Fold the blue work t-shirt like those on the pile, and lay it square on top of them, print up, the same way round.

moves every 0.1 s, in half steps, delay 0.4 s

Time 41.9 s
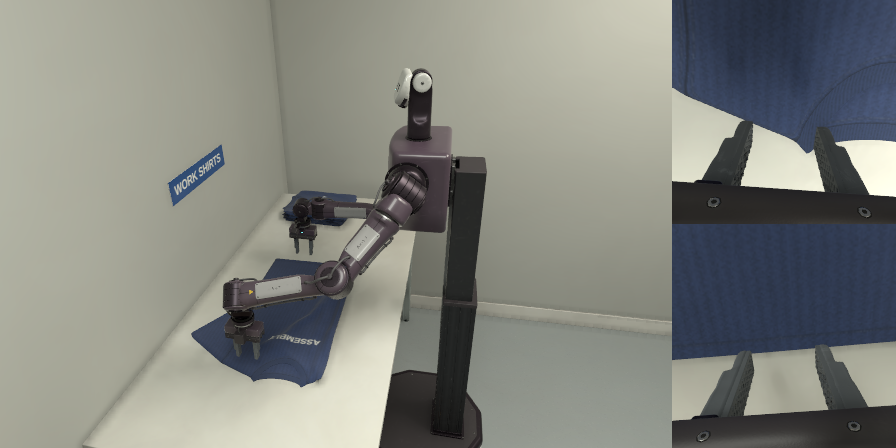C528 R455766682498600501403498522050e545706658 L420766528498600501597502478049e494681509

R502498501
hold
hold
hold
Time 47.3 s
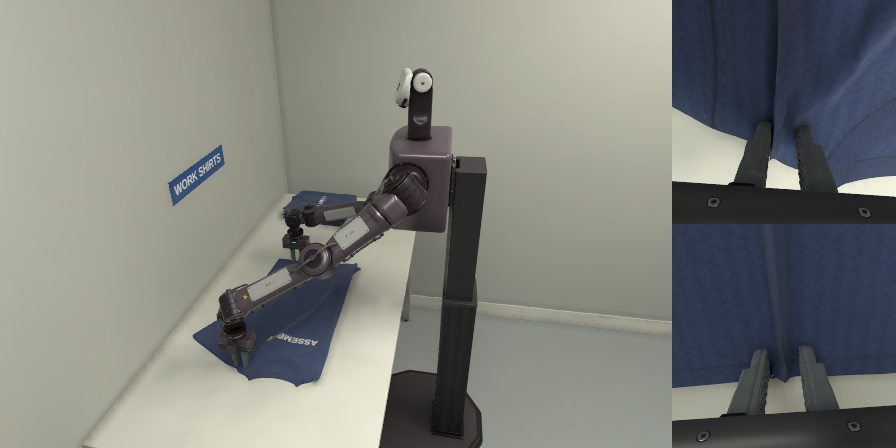C528 R448779683500600500403500522021e534701662 L413779531500600500597500477017e483677526

hold
R504502500500500500497 L507500499500500500497
hold
R504504500500500500497 L506500501500500500497
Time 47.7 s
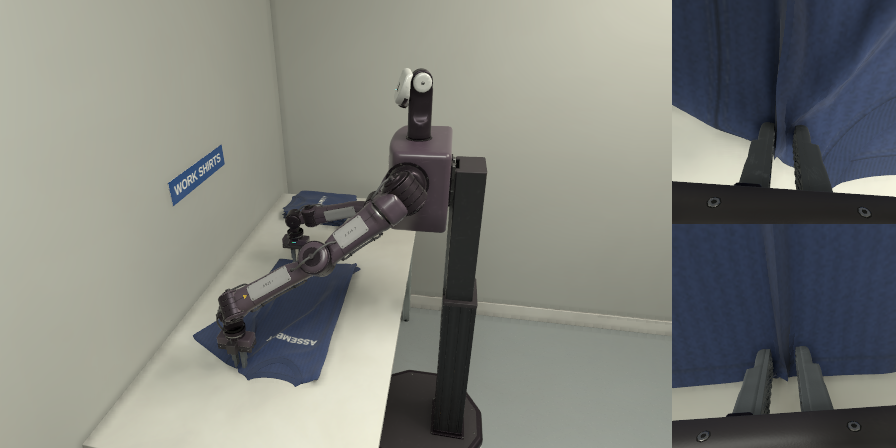C528 R448779683500600500403499522016e534701662 L413779531500600500598500478012e482676527

hold
R504502500501500498497
hold
R504504500500500500497
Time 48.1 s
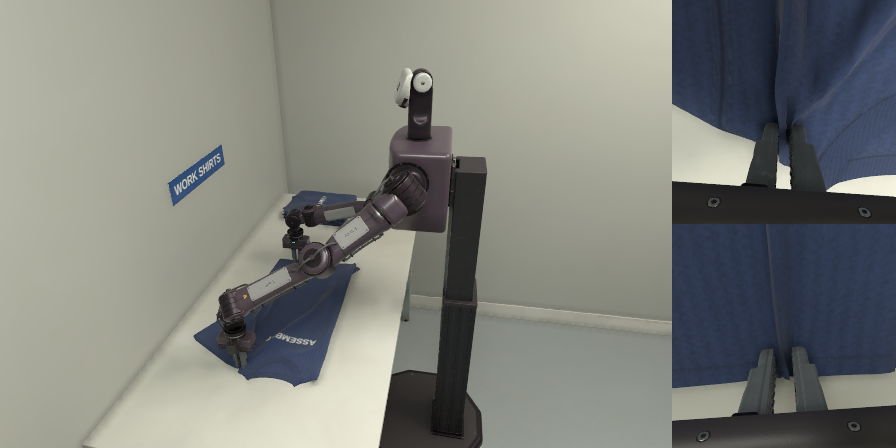C528 R448779683500600500403500523011e533701662 L413779531500600500597500478005e483676526

L507500499500500500508
hold
hold
hold
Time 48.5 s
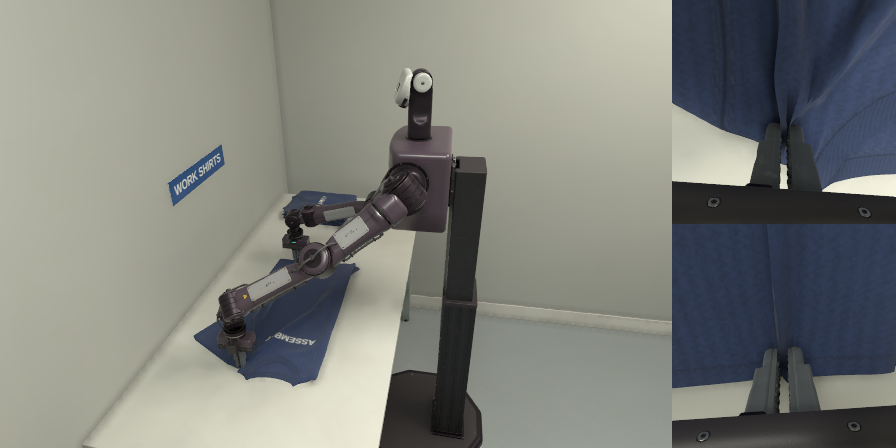C528 R448779683500600500403500523005e533701662 L413779531500600500597500477005e483677526

R504502500498500499508
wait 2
R509494500500500500492 L510492498499498502492
R513486499 L515484496
R519476497501498503500 L519476496
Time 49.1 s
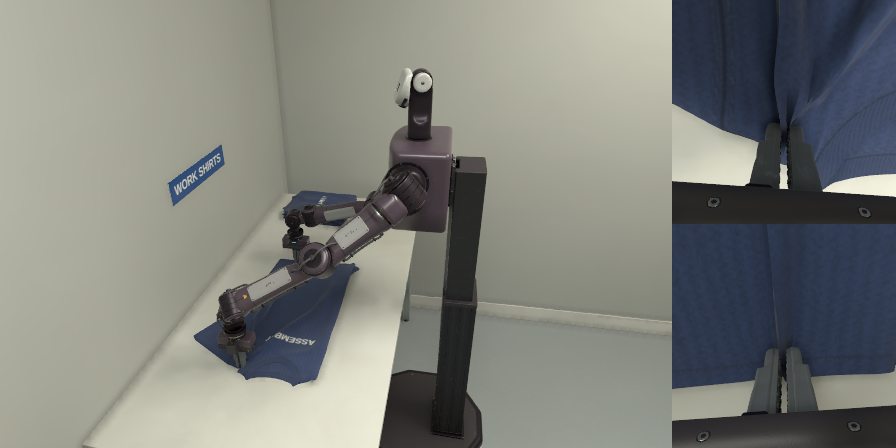C528 R448779683500600500403500523004e533701662 L413779531500600500597500477005e483677526

R521470496 L522470495501500503500
R526470496501500503500 L527466494501500503497
R528468497500502504500 L529464493501500503500
R530466496500500504500 L531462494501500503500
